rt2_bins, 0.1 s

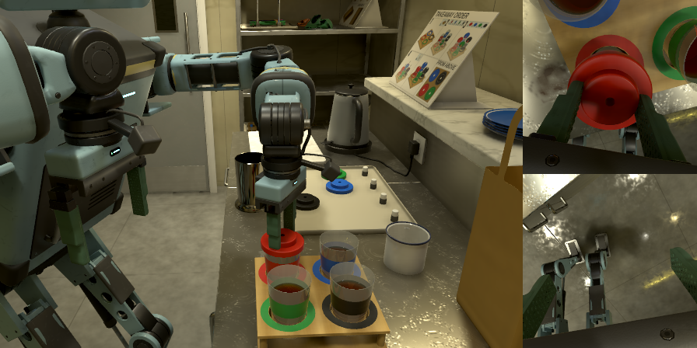R 338 -242 254, 0 0 -100, 0 -100 0, 110. L 495 5 127, 2 -1 -100, -17 -98 1, 50. Base. Camera 662 -598 517, -30 87 -40, 95 32 -1

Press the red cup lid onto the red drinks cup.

0 128 128 128 128 128 128 0 128 128 132 128 128 128 104 128 128 128
